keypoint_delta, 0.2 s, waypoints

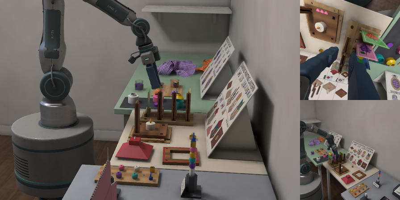R 35 473 1700, 29 96 -3, 11 0 99, 33. Base. Camera 637, 0 30 95, 100 -1 0

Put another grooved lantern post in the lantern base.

R505516498500500501500500501 B500500500
